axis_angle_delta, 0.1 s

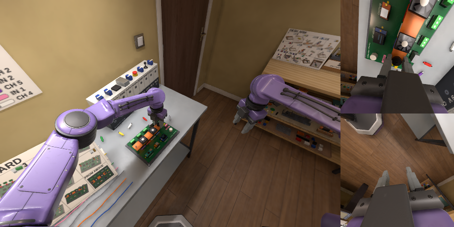R 473 -333 1071, 0 0 -100, 97 26 0, 49. L 611 43 930, 0 0 -100, 51 86 0, 30. Base. Camera 130 -4 1541, 68 -3 -74, -5 -100 0

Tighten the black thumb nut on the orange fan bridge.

right position: 0.0 0.0 0.0
left position: 0.0 -0.1 0.1; rotation: 0.00 0.00 1.00 27.5
base: 0.0 0.0 0.0
